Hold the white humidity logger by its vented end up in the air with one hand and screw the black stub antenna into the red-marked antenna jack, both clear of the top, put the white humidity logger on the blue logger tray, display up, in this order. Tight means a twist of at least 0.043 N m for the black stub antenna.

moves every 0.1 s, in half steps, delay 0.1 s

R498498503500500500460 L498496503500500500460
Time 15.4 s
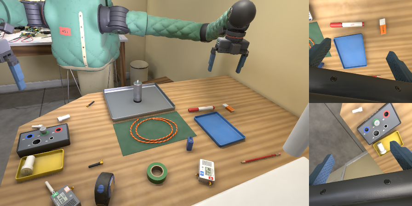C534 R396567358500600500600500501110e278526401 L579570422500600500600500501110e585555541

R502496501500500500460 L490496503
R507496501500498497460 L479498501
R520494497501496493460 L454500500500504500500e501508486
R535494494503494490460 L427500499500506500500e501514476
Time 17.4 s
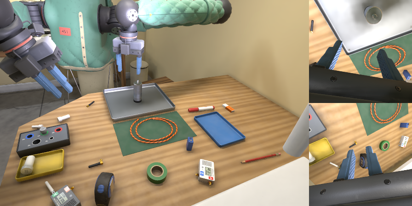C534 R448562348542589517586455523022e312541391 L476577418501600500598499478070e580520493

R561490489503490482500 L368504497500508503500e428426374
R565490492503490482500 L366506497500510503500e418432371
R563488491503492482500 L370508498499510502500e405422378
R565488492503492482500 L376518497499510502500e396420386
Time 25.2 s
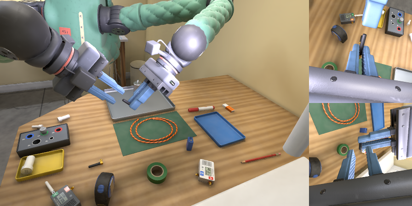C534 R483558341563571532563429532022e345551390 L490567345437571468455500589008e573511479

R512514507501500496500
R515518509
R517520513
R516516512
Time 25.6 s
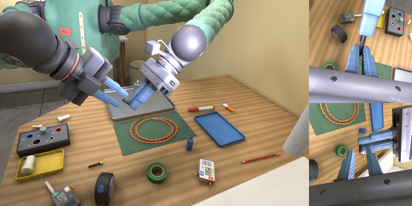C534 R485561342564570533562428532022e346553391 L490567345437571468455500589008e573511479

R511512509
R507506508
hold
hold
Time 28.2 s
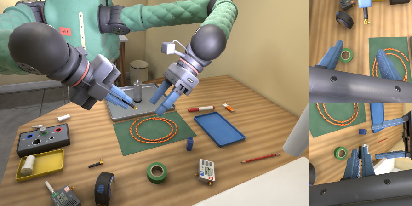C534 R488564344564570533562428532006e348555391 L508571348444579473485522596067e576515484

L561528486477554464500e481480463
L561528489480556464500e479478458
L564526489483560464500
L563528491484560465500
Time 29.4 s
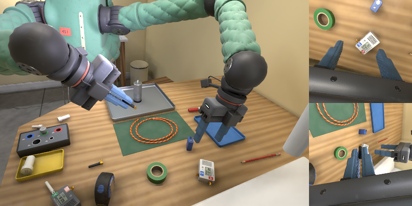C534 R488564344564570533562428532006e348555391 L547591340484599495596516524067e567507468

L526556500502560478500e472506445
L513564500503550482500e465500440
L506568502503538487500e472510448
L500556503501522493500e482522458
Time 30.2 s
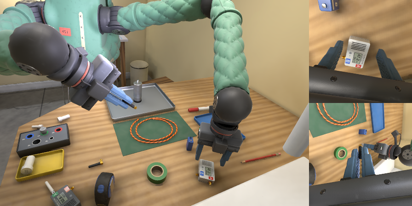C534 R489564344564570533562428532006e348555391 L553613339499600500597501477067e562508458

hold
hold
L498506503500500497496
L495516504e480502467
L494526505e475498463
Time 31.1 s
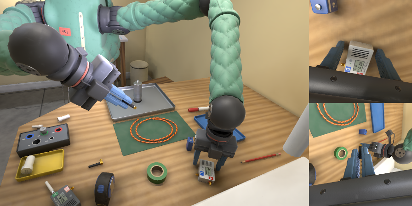C534 R488564344564570533562428532006e348555391 L552619340500600500597500477063e559507455

L498498503
hold
hold
L499496502500502500460
L499496502500502500460
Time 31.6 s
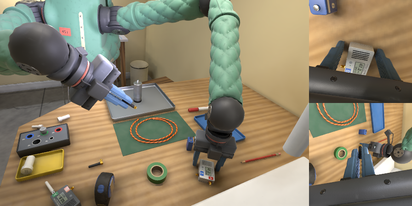C534 R488564344564570533562428532006e348555391 L552620340500600500597500477063e559507455

L499496502500500500460
L499494504500500500460
L499494504498500499490
L499494502498500499490
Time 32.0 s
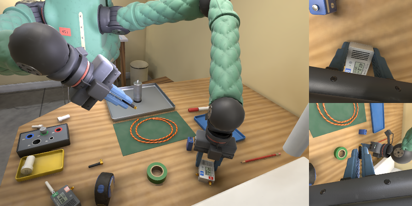C534 R488564344564570533562428532006e348555391 L552620340500600500597500477044e559507455

L499488502500500500490
L498478503
L498454503
L496424502498504503500
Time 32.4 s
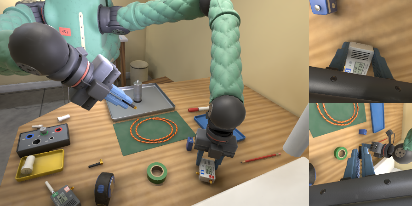C534 R488564344564570533562428532006e348555391 L552618340500600500597500477044e560507455

L492400501494512508500
L484392505488524516500
L465406513480534523500
L442428523471542528500
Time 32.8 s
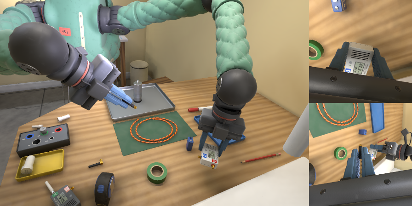C534 R488564344564569533562428532006e348555391 L549599340492600494594505465044e563503463

L416456534464546530500
L395474540460550532500
L387484544460548532500
L382486548458548531500
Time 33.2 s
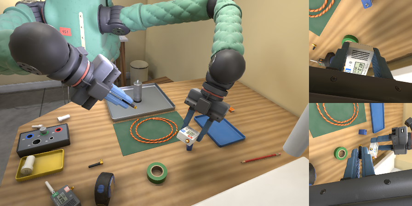C534 R488564344564570533562428532006e348555391 L532591347467592477575510434044e574512480

L389484546461544528500e522546537
L399480539468538526500e511528516
L415476525474530520500
L439476511485518513500
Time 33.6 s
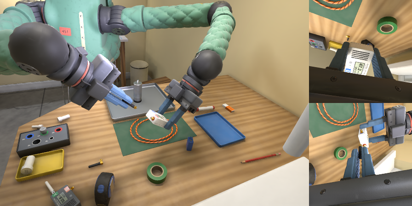C534 R488564344564570533562428532006e348555391 L510588355443576468551502414044e580522491

L460476502492508507500
L476482499
L487488500
hold
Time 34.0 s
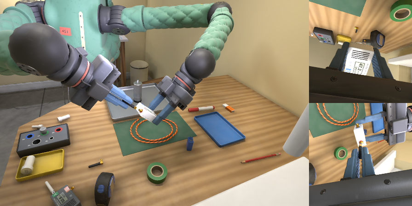C534 R488564344564570533562428532006e348555391 L503584355438572468546500411044e580523491

L498494503
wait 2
R500498503
R505500504
R505500504
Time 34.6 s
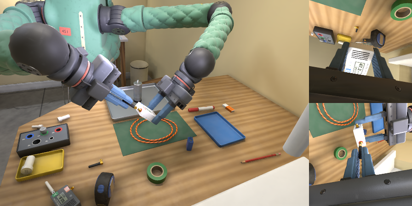C534 R489565344564570533562428532006e348555391 L503584355438572468546500411044e580522490

R502500504
R501500506
R501500506
R502498504
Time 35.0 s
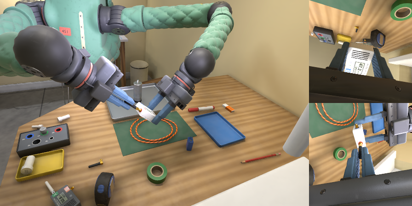C534 R490565344564570533562428532006e349556391 L503584355438572468546500411044e580522490

R500500503
R501500506
R499500504
hold
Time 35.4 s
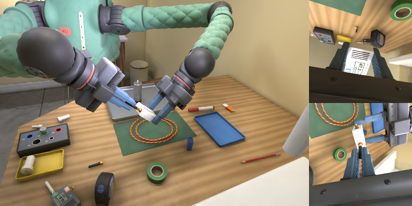C534 R490566345564570533562428532006e349556391 L503584355438572468546499411044e580522490

hold
R500496503529532515500
R500496503558564530500
R499496504573580536500
R498498503573582536500
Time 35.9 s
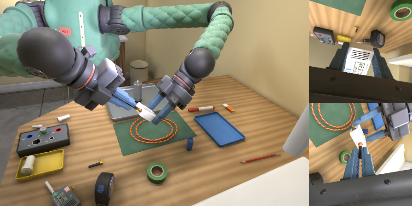C534 R491566345564570533573432503006e349554391 L503584354438572468546500411044e580522490

R498498503575582537500
R498496503573582539500
R500496503573580539500
R500498503575582537500
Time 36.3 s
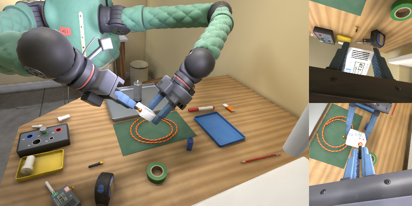C534 R490566345564570533568469433006e347550391 L503584355438572468546500411044e580522490

R498498503573580536500e513474500
R498496503573582539500
R498496503572580538500
R500498503573582539500
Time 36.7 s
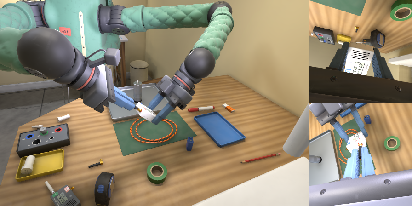C534 R490566345563570533520527406006e346543390 L503584354438572468546500411044e580522490

R499498502572582538500
R499496502573582539500
R498498503572580538500
R498496503572580538500
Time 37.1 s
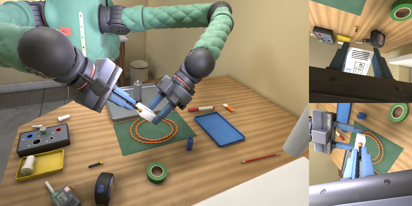C534 R490566345563570533458567439006e345536391 L503584354439572468547500411044e580522490

R499498504572580538500
R499496502573582539500
R500498503573580539500e528466509
R499496502573582539500
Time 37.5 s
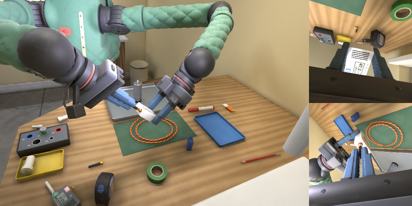C534 R490566345564570534424564511006e345529391 L503584355439572468546500411044e580522490

R498496503572580538500
R498496503572580538500
R498498503575582537500
R499498502572580538500
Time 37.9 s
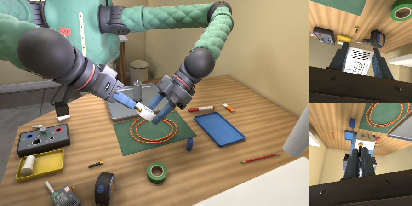C534 R491566345564569534439519577006e346519393 L503584355439572468546500411044e580522490

R499498502575580540500
R499496502570576537500
R498498503544550524500
R498496503
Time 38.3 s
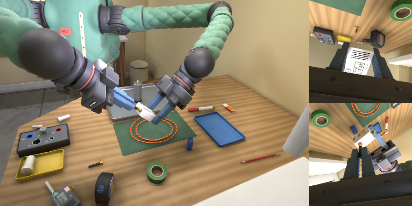C534 R491566345564569534491463592006e349511395 L503584355439572468546500411044e579522490

R498498503502502501500
hold
R498498503500500500506
hold
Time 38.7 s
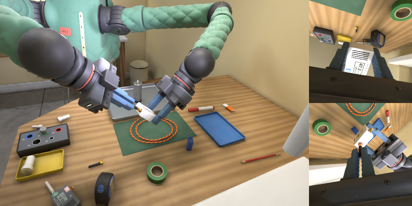C534 R491566345564569533501456590006e349509396 L503584355439572468546500411044e580522490

hold
hold
R498496503494496498500
R498496503471470485500
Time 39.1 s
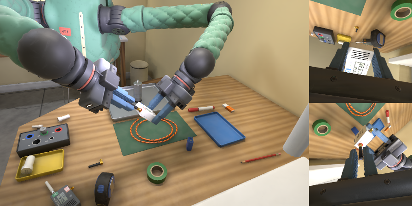C534 R491566345564569533501456590012e349509396 L503584355438572468546500411044e580523490

R498496503446440471500
R497498500431426465500
R497496500430424463500
R496496502427422464500
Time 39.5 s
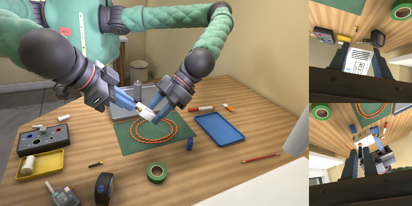C534 R491566345564569533464488593012e347515394 L503584355438572468546500411044e580523490

R498496503430422463500
R498496503428422462500
R498498503428422462500
R498496503430424463500
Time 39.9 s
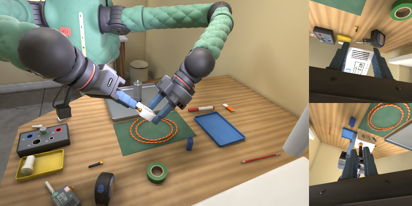C534 R491566345563570534426543551012e346524392 L503584355438572468546500411044e580523490

R498498503427422464500e520544497
R499496502428422462500
R499496502428422462500
R498498503430422463500
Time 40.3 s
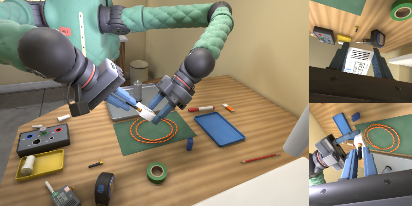C534 R490566345563570533432571480012e345532391 L503584355438572468546500411044e580522490

R498496503427422464500
R498496503430424463500
R498496503428422462500
R499498502428422462500
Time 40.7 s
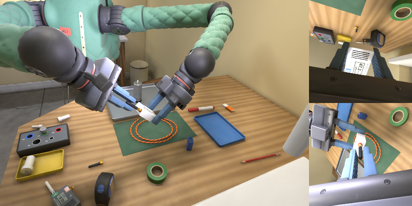C534 R490566345563570533479556420012e345539391 L503584355438572468546500411044e580522490

R500496503428422462500
R498496503428420462500
R498496503429422465500
R496496502427422464500
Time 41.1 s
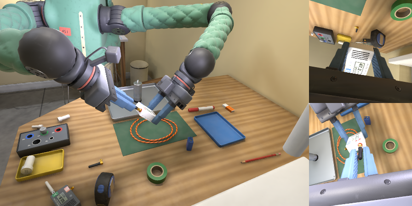C534 R491566345564570533539508408012e347547391 L503584355438572468546500411044e580522490

R498496503428422462500
R499496502428422462500e526528505
R500498503433426466500
R499496502456452479500
